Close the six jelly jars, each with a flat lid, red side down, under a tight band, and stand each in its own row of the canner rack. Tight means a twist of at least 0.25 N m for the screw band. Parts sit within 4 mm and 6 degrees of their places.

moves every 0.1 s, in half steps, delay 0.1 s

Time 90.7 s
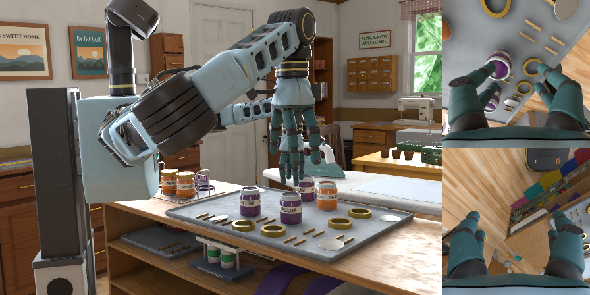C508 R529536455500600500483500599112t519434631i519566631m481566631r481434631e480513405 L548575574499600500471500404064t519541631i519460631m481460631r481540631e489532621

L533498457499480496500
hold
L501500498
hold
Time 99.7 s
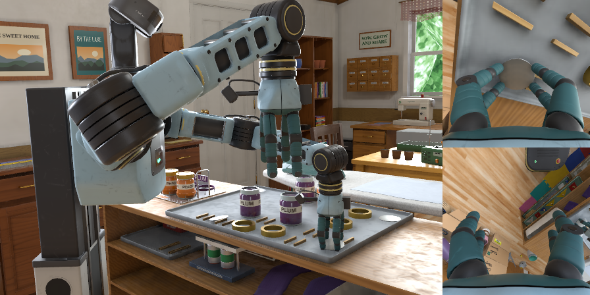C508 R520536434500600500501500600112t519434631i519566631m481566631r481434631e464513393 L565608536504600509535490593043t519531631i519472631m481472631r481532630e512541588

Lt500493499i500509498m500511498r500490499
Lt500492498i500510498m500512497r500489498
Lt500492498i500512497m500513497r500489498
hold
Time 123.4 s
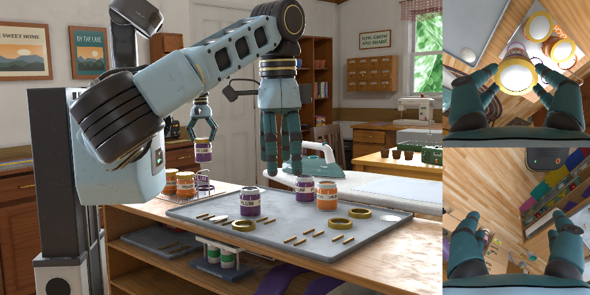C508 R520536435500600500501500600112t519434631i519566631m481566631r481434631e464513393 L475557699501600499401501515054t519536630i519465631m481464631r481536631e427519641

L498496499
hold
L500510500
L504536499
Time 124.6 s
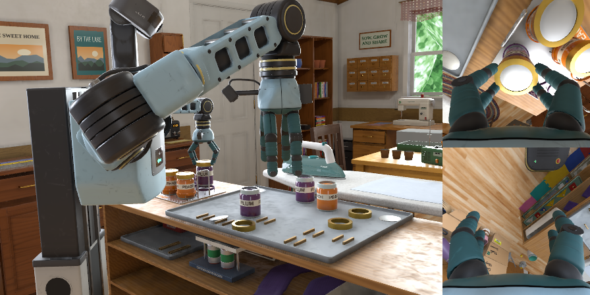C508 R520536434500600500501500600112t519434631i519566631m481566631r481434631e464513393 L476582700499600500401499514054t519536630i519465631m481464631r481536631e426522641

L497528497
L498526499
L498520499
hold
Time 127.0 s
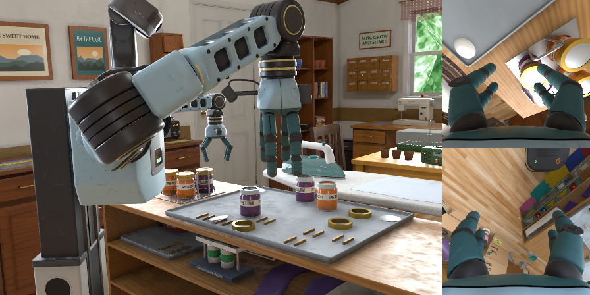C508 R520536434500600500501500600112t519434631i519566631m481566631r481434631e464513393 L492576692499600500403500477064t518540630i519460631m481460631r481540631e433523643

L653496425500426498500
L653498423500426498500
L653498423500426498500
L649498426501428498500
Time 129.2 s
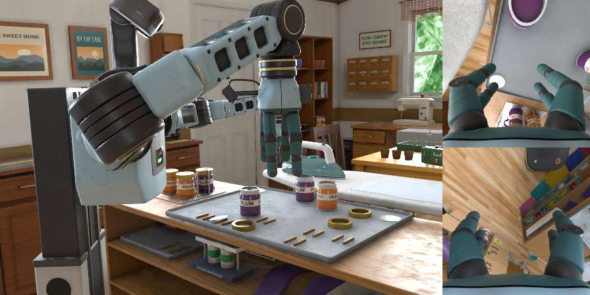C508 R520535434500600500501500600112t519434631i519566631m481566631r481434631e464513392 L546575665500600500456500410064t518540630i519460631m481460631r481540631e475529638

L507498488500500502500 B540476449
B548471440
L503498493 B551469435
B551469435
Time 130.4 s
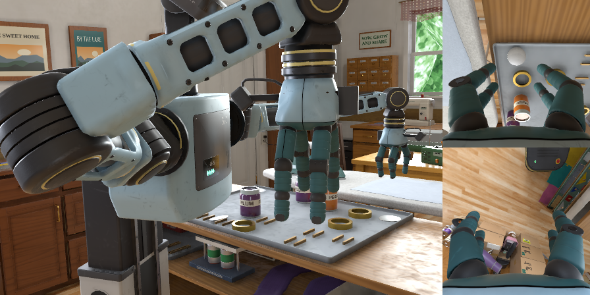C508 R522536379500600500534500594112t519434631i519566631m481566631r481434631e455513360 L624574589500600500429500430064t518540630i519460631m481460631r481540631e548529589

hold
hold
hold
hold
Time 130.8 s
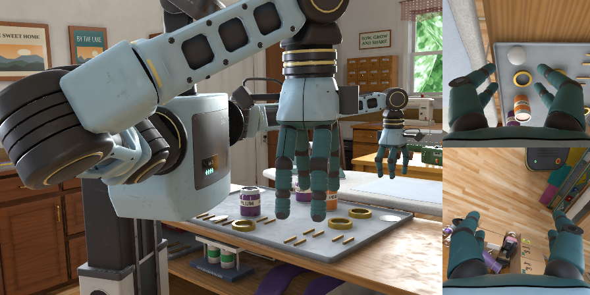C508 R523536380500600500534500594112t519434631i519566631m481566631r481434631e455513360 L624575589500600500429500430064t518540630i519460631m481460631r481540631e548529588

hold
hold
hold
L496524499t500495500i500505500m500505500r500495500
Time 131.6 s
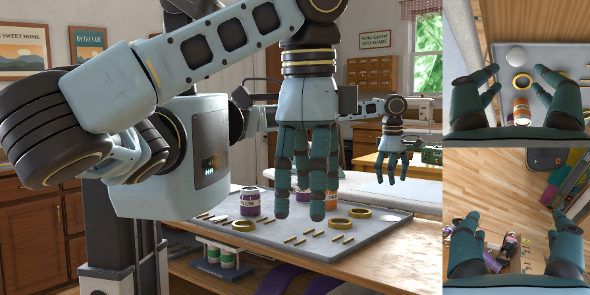C508 R522536380500600500534500594112t519434631i519566631m481566631r481434631e455513360 L623582590500600500429500430051t518534630i519467630m481467630r481533630e547531589

L496616501
L496606501
L498590500r500503500
L496562501
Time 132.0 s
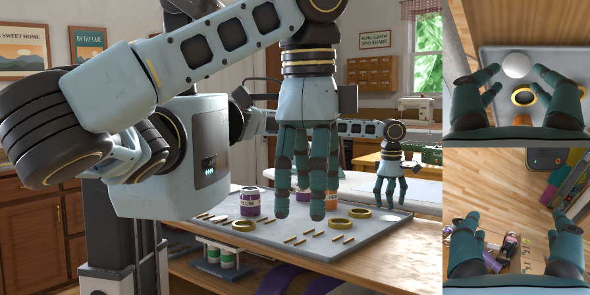C508 R522536380500600500534500594112t519434631i519566631m481566631r481434631e455513360 L623601590499600500429499430052t518535631i519466631m481466631r481534631e547536588

L496536499
L498516499
hold
hold
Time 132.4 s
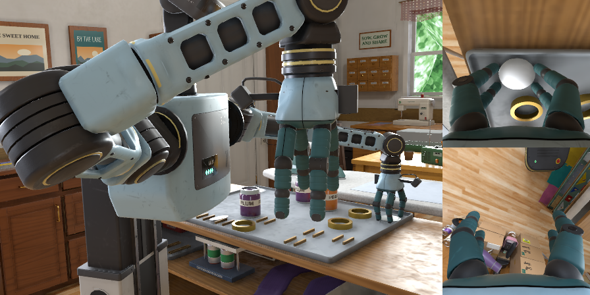C508 R522536380500600500534500594112t519434631i519566631m481566631r481434631e455513360 L623609590500600500429500430053t518535631i519465631m481465631r481535631e548539587

hold
hold
Lt500495500i500505500m500505500r500495500
hold
Lr500495500
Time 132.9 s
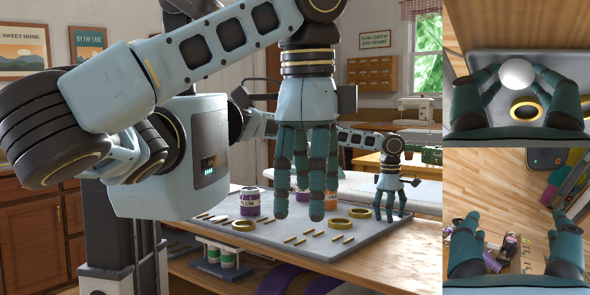C508 R522536380500600500534500594112t519434631i519566631m481566631r481434631e455513360 L623609590500600500429500430053t518535631i519465631m481465631r481533631e548539587

Lt500495500i500505500m500505500r500495500
Lt500495500i500505500m500505500r500495500
Lt500495500i500505500m500505500r500495500
Lt500494500i500501500m500506500r500500499
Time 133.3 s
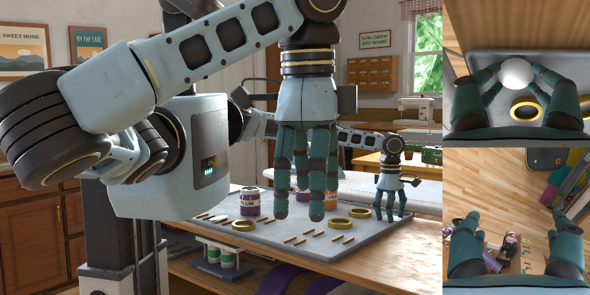C508 R522536380500600500534500594112t519434631i519566631m481566631r481434631e455513360 L623609590500600500429500430047t518532632i519468632m481468631r481529631e548539587

Lr500501500
Lt500498499i500503499m500503499r500497499
Lt500495498i500509498m500508498r500491498
Lt500494498i500511498m500510498r500490498
hold
Lt500495500m500508499r500492499
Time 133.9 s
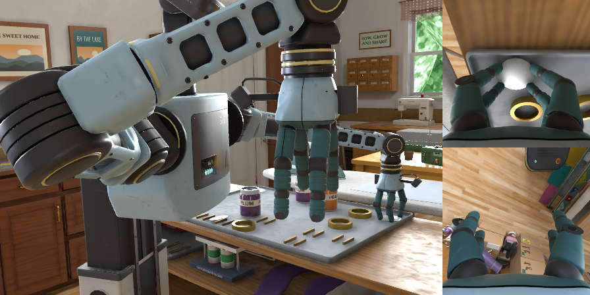C508 R522536380500600500534500594112t519434631i519566631m481566631r481434631e455513360 L623609590500600500429500430039t518527630i519472630m481473630r481526630e548539587

Lt500495500i500508499m500508499r500490499
L498504500500500500500t500494499i500510498m500509498r500489498
L498504500t500494499i500511498m500511498r500488498
L498492500500498500500i500512497r500488496
L498470500500496500500
L498432500500478500500
L494390501500448500500
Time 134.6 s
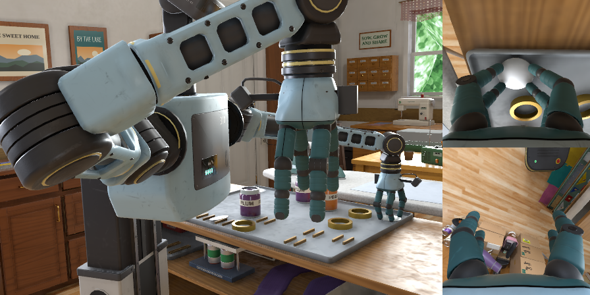C508 R522536380500600500534500594112t519434631i519566631m481566631r481434631e455513360 L623608590500600500429500429037t519526631i519472631m481473631r481525631e548538587

L481366508500418500500
L461358519500400500500
L435372538500394500500
L408394554500392500500
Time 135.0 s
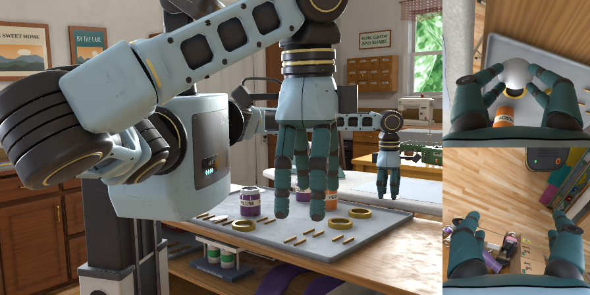C508 R522536380500600500534500594112t519434631i519566631m481566631r481434631e455513360 L621589591501600500460500408037t519526630i519472631m481473631r481525630e544533592

L386420568500392500500
L374446575499392502500e382460556
L366466578499392502500e379464545
L363482581497392503500
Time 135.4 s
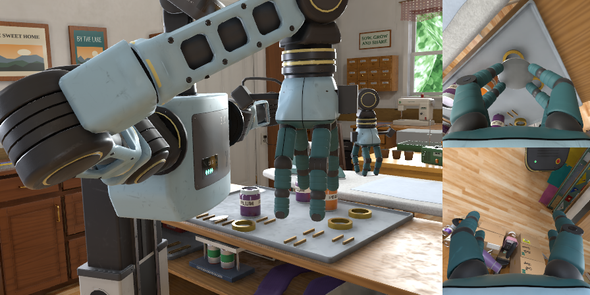C508 R522536380500600500534500594112t519434631i519566631m481566631r481434631e455513360 L605574601501600501520501402037t519526630i519472631m481473631r481525630e528525602

L370492576499400502500
L384498566499412502500
L415498549499434502500
L449498528
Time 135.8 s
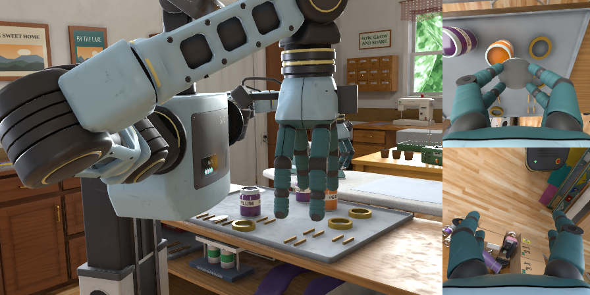C508 R522536380500600500534500594112t519434631i519566631m481566631r481434631e455513360 L584572614501600501570500429037t519526630i519472631m481473631r481525630e508520606

hold
hold
hold
hold
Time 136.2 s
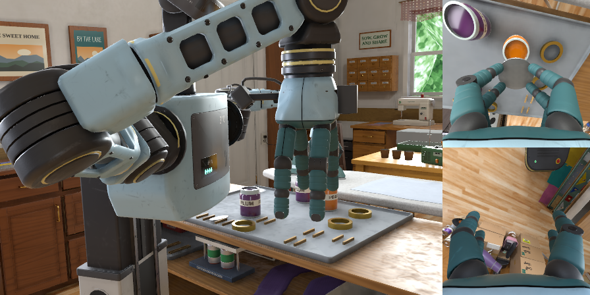C508 R522536380500600500534500594112t519434631i519566631m481566631r481434631e456513360 L578572617500600500581500441037t519526630i519472631m481473631r481525630e502519607

L508520517
L519544530
L522568534
L519578526
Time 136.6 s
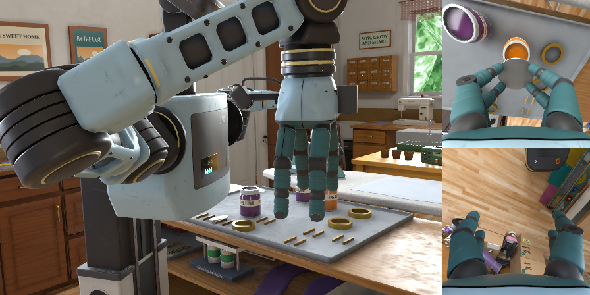C508 R522536380500600500534500594112t519434631i519566631m481566631r481434631e456513360 L579574619500600500581500441037t519526630i519472631m481473631r481525630e504519607

L508562515
L501540506501500498500
hold
hold
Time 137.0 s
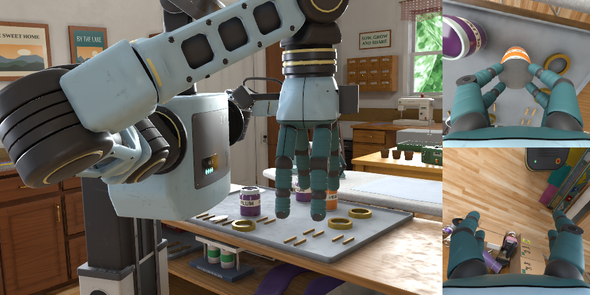C508 R522536380500600500534500594112t519434631i519566631m481566631r481434631e455513360 L582585623499600500581501441037t519526630i519472631m481473631r481525630e508521606

L498500499
hold
hold
Lt500496499i500510498m500509498r500490498
Lt500503500i500501500m500499500r500501500
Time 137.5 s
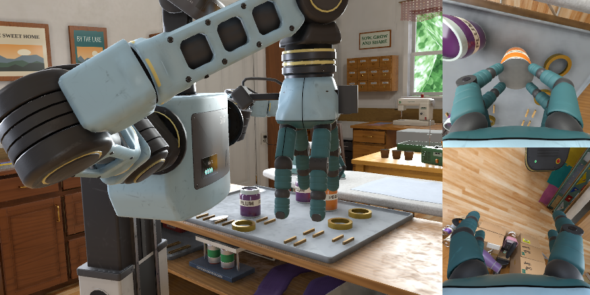C508 R522536380500600500534500594112t519434631i519566631m481566631r481434631e456513360 L582586623500600500581500441037t519526630i519472631m481473631r481525630e508521606

Lt500512501i500490501m500489501r500512501
Lt500515500i500486500m500485500r500516500
Lt500514500i500484500m500483500r500518500
Lt500507500i500491500m500491500r500510500
Lt500502500r500504500
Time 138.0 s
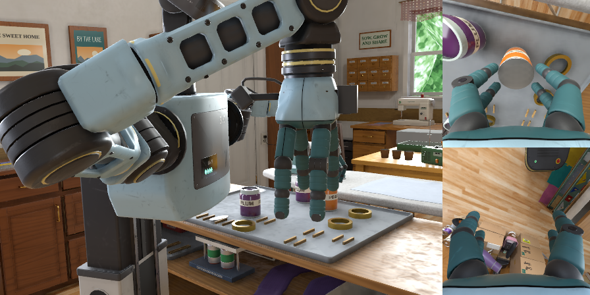C508 R522536380500600500534500594112t519434631i519566631m481566631r481434631e456513360 L582586623500600500581500441061t519540631i519462631m481462631r481538631e508521606

hold
L501488496r500499500
L509472488500504500500i500501500m500501500
L533464466500510500500
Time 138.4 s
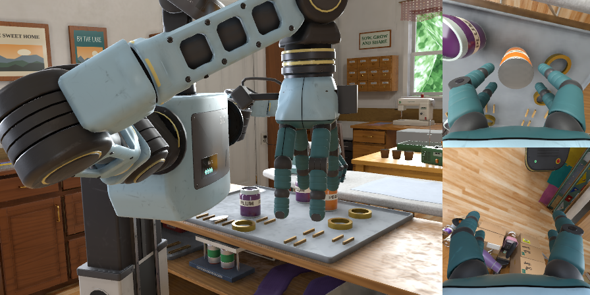C508 R522536380500600500534500594112t519434631i519566631m481566631r481434631e455513360 L582585623500600500581500441068t519542631i519458631m481458631r481542631e508521606

L566470431500516500500
L593498406500522500500
L603534396500524500500
L588566412500522498500
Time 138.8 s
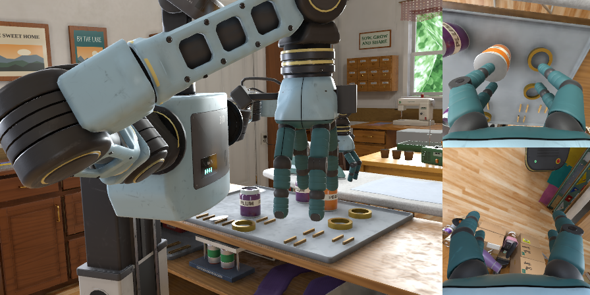C508 R522536380500600500534500594112t519434631i519566631m481566631r481434631e455513360 L593582612500600500575500434067t519542631i519458631m481458631r481542631e515522605

L558588441500520498500
L528582469500514498500
L507552488
hold
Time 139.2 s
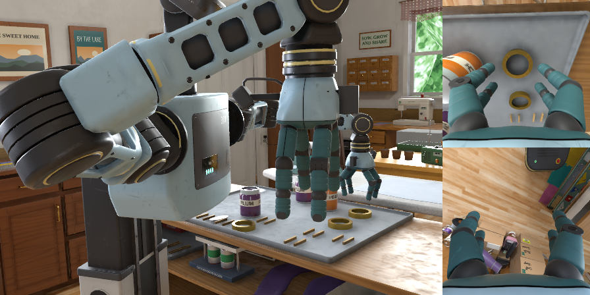C508 R522536380500600500534500594112t519434631i519566631m481566631r481434631e455513360 L603595602499600500568500426067t519542631i519459631m481458631r481542631e527526602

hold
hold
L498520500
L500538500
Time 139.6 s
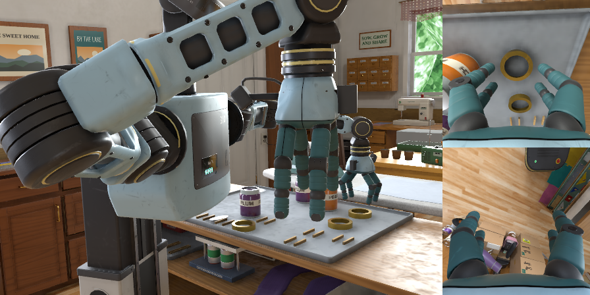C508 R522536380500600500534500594112t519434631i519566631m481566631r481434631e455513360 L603597602500600500567500426067t519542631i519459631m481458631r481542631e528527601

L500554498
L500556498
L498544499
L498530500
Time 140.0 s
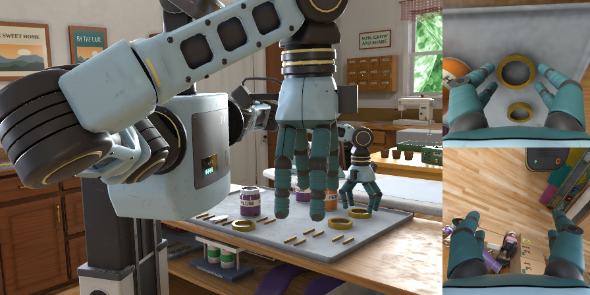C508 R522536380500600500534500594112t519434631i519566631m481566631r481434631e455513360 L604605602500600500567500426067t519542631i519459631m481458631r481542631e530528601

hold
hold
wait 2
Lt500495500i500505500m500505500r500495500
hold
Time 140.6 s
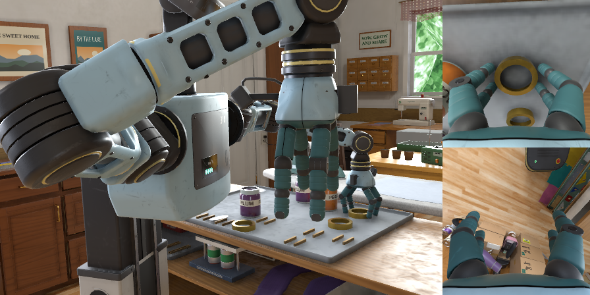C508 R522536380500600500534500594112t519434631i519566631m481566631r481434631e455513360 L604608602500600500567500426067t519542631i519459631m481458631r481542631e531529600

Lt500495500r500495500
Lt500495500i500505500m500505500r500495500
Li500508499m500508499r500492499
Lt500484497i500525495m500525495r500475495
Lt500474493i500539487m500540487r500461487
Lt500471491i500543484m500544484r500457484
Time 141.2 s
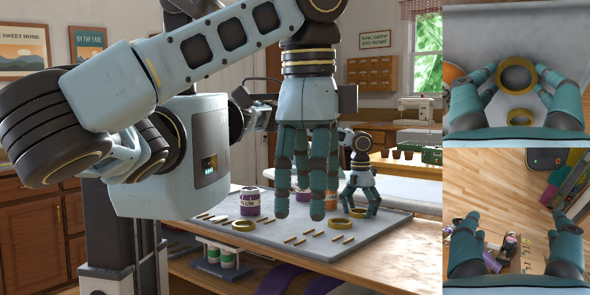C508 R522536380500600500534500594112t519434631i519566631m481566631r481434631e455513360 L604608602500600500567500426056t519536631i519464631m481463631r481537631e531529600

L498484499t500473492r500458485
L498458499500498500500
L496418501500486500500t499474493i500543484
L495378503500470500500
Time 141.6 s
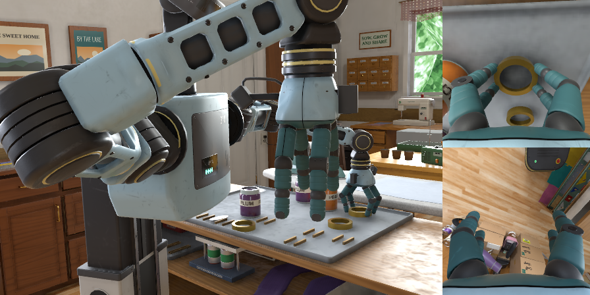C508 R522536380500600500534500594112t519434631i519566631m481566631r481434631e455513360 L604606602500600500567500426054t520534630i519464631m481463631r481535631e530529601

L483354514500456500500
L464346531500450500500e455482519
L439362555500446500500
L412392582500444500500
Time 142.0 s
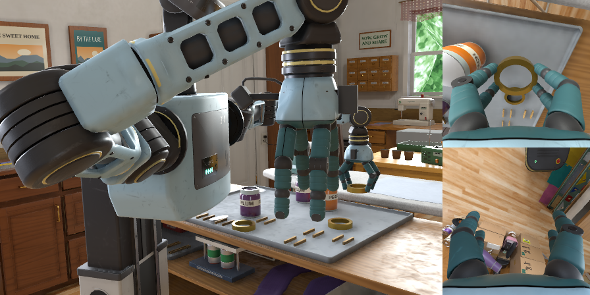C508 R522536380500600500534500594112t519434631i519566631m481566631r481434631e455513360 L602585604501600500581500441054t519534630i519464631m481463631r481535631e525525603

L401426593499448502500
L402458593499454502500
L424478571499466502500
L454490541
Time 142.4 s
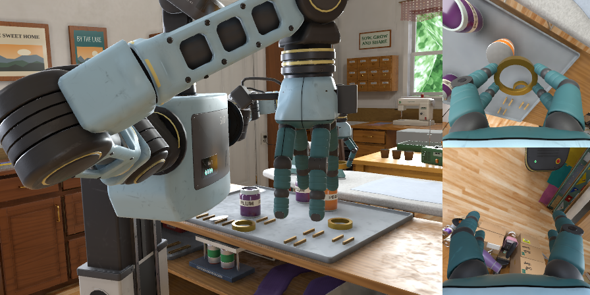C508 R522536380500600500534500594112t519434631i519566631m481566631r481434631e455513360 L588570617501600500594499467054t519534630i519464631m481463631r481535631e512522606

L479496517
hold
hold
hold
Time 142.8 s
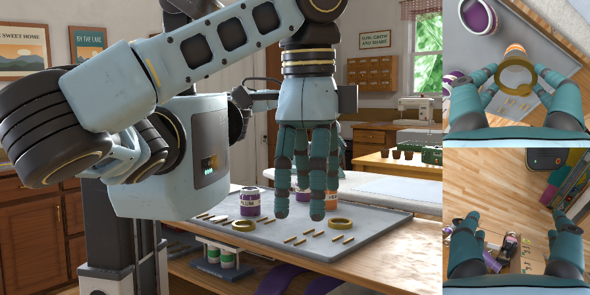C508 R522536380500600500534500594112t519434631i519566631m481566631r481434631e456513360 L582569623500600500597500476054t519534630i519464631m481463631r481535631e507521606

hold
L496498499
L496514499
L496544501
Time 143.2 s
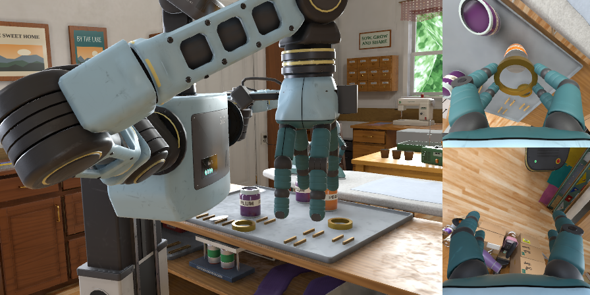C508 R522536380500600500534500594112t519434631i519566631m481566631r481434631e456513360 L582569623500600500597500475054t519534630i519464631m481463631r481535631e507521606

L498572500
L496588501
L498580500
L496560499
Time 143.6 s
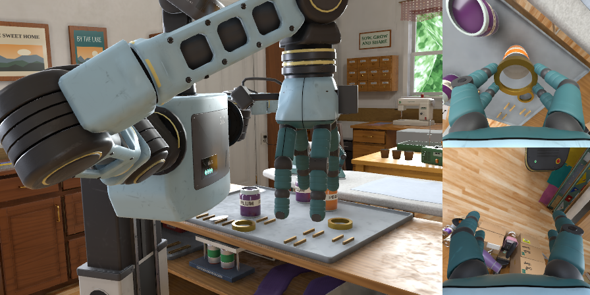C508 R522536380500600500534500594112t519434631i519566631m481566631r481434631e456513360 L582579623500600500597500475054t519534630i519464631m481463631r481535631e507521606

L496536499502504500500
L496516499502514500500
L498504500500532500500
L498504500500554500500
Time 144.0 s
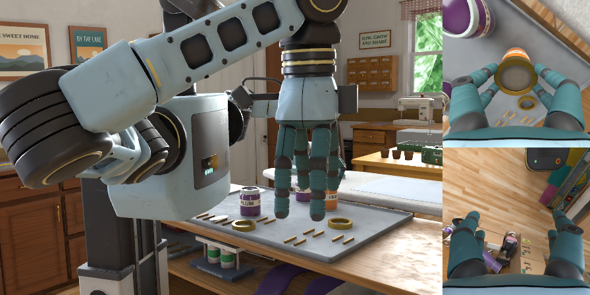C508 R522536380500600500534500594112t519434631i519566631m481566631r481434631e456513360 L582587623500600500596500473054t519534630i519464631m481464631r481535631e508521606

L498504500500582500500e498506500
L496504501500610500500
L496504501500630500500
L496504501500640500500
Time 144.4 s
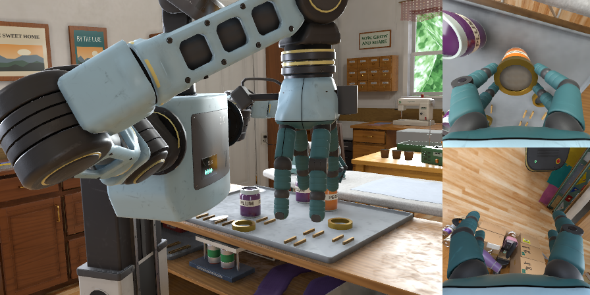C508 R522536380500600500534500594112t519434631i519566631m481566631r481434631e456513360 L582587623500600500578500438054t519534630i519464631m481464631r481535631e508522606

L496504501500642500500
L497504503500644500500e498506500
L497506503500644500500
L497506503500644500500
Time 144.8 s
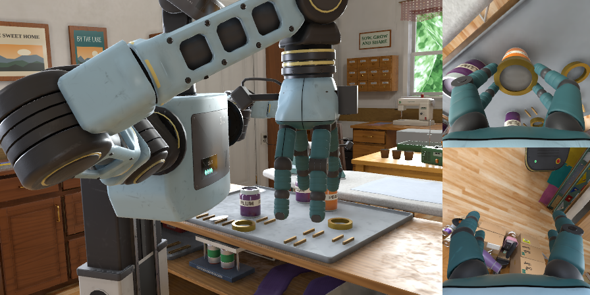C508 R522536380500600500534500594112t519434631i519566631m481566631r481434631e455513360 L582587623500600500510500401054t519534630i519464631m481464631r481535631e508522606

L497504503500644502500
L497504503500644502500
L499506502500644502500
L499506502500644500500e502508501
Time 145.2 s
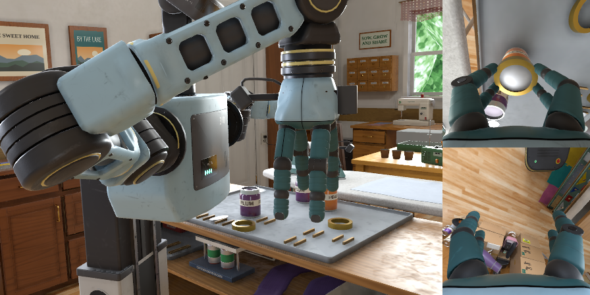C508 R522536379500600500534500594112t519434631i519566631m481566631r481434631e456513360 L582587623500600501434501425054t519534630i519464631m481464631r481535631e508522606

L499506504500644500500
L499506504500644500500
L499506504500644502500
L499506502500644502500
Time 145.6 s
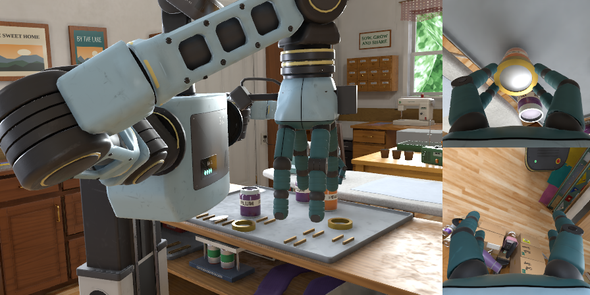C508 R522536379500600500534500594112t519434631i519566631m481566631r481434631e456513360 L582587623501600500400501497054t519534630i519464631m481464631r481535631e507523607

L500506502500644502500
L500506502500644500500e498506500
L500506502500644500500
L500506502500644500500
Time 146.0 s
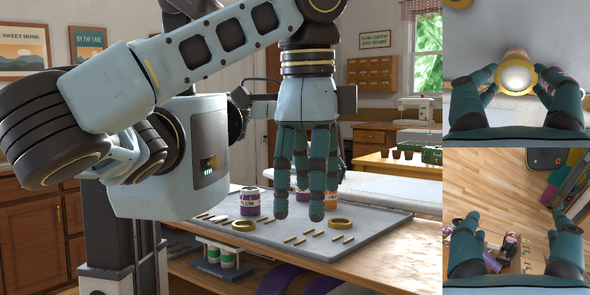C508 R522536380500600500534500594112t519434631i519566631m481566631r481434631e456513360 L582587623500600500429500571054t519534630i519464631m481464631r481535631e508523607

L500506502502644501500
L500506500502644501500
L500506500502646501500
L500506500500646500500e498508500
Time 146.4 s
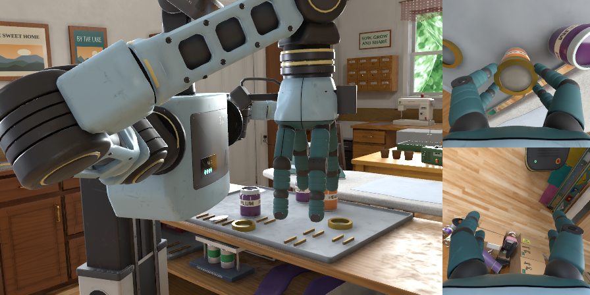C508 R522536380500600500534500594112t519434631i519566631m481566631r481434631e456513360 L582588623500600500503500600054t519534630i519464631m481464631r481535631e508523607

L498506500500638500500
L498506500500622500500
L498504500502592500500
L498504500502556500500
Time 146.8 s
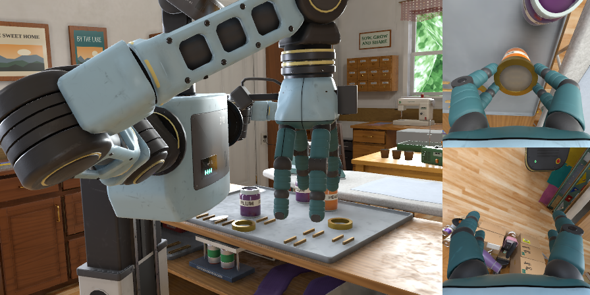C508 R522536380500600500534500594112t519434631i519566631m481566631r481434631e456513360 L582588623500600500573500569054t519534630i519464631m481464631r481535631e508524607

hold
L498504500500508500500
hold
hold
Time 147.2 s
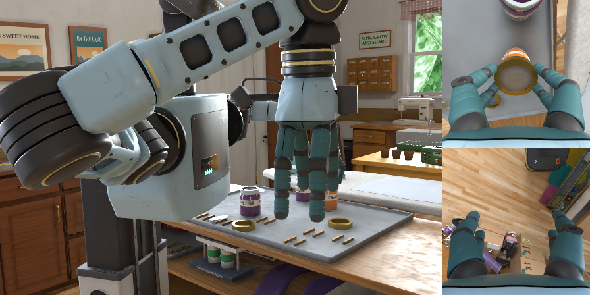C508 R522536380500600500534500594112t519434631i519566631m481566631r481434631e456513360 L582588623500600500587500549054t519534630i519464631m481464631r481535631e508524607

L498502500t499480496i501534490m501534490r501468491
L498500500t500493499i500512498m500512498r500489498
Lt500501500i500499500m500499500r500501500
Lt500503500i500497500m500497500r500503500
L498498500500492500500t500505500i500495500m500495500r500505500
L498498499500482500500t500507500i500494500m500494500r500506500
L498498499500458500500m500494500
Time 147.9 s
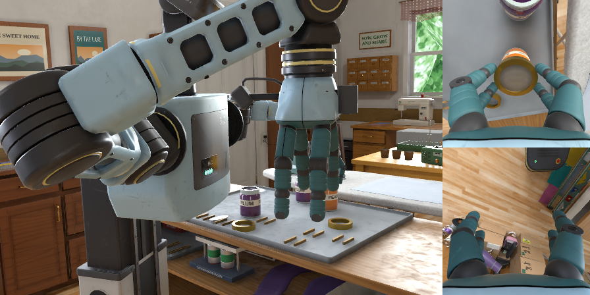C508 R522536380500600500534500594112t519434631i519566631m481566631r481434631e456513360 L582588623500600500587500550060t519538630i519461631m481460631r481539631e508524607

L498498499500436500500t499503500i500498500m500498500r500503500
L496498501500404498500t499501501m500501500r500501500
L498498500500382498500
L498498500500366500500e500502500
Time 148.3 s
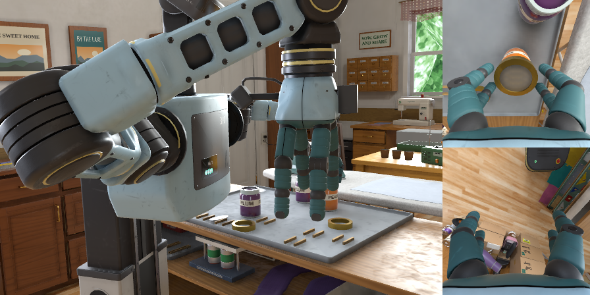C508 R522536380500600500534500594112t519434631i519566631m481566631r481434631e456513360 L582588623500600500567500574070t519543630i519457631m481456631r481543631e508524607

L498498499500360500500t500499500
L498498499500358500500
L498500499500358500500
L498498500500358500500
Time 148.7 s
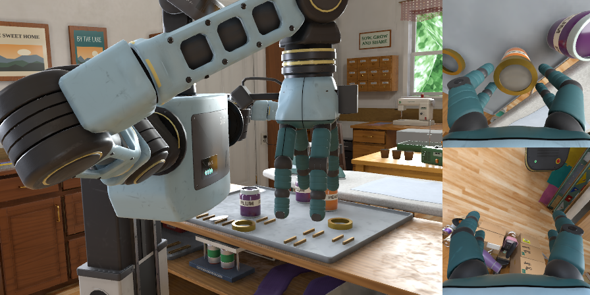C508 R522536380500600500534500594112t519434631i519566631m481566631r481434631e456513360 L582588623500600500495500600069t518543631i519457631m481457631r481543631e508524607

L498498500500358500500e500502500
L498498500500360500500
L498500499500360498500
L498500499500358498500
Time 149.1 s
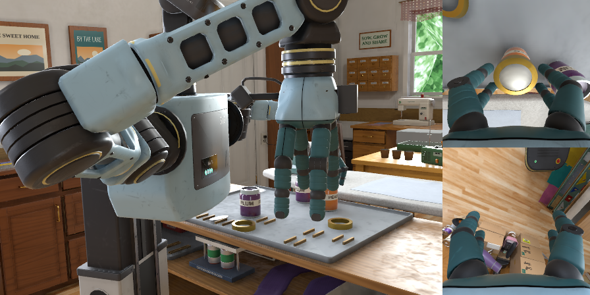C508 R522536380500600500534500594112t519434631i519566631m481566631r481434631e456513360 L582588623500600500424499565069t518542631i519457631m481457631r481543631e508523607

L498498499500358498500
L498498499500358500500
L498498500500360500500e500504500
L498498500500372500500
